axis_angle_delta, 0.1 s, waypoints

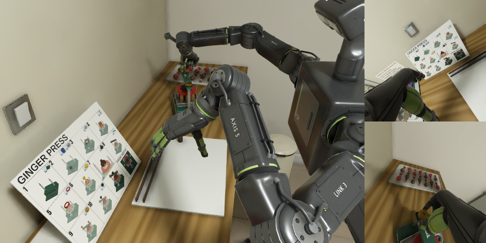R 519 -608 205, 23 -14 -96, -49 -87 1, 12, tips 15 28 124, 15 64 125, 6 45 63, -10 41 56, -22 42 51. L 450 195 307, 0 0 -100, -100 0 0, 96, tips 15 12 123, 21 -106 124, 4 -106 125, -13 -107 122, -28 -104 102. Base. Camera 385 726 736, 9 -84 -54, -99 -11 -1

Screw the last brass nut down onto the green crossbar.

right position: -0.1 -0.1 0.0; rotation: 0.15 -0.11 -0.98 1.5; gripper: 0.0; thumb: 0.1 0.6 -0.1; index: 0.1 -0.5 -0.1; middle: 0.0 0.0 0.0; ring: 0.0 -0.1 0.1; little: 0.0 0.0 0.0
left position: -0.1 -0.1 0.0; rotation: -0.39 -0.91 -0.13 0.1
base: 0.0 0.0 0.0
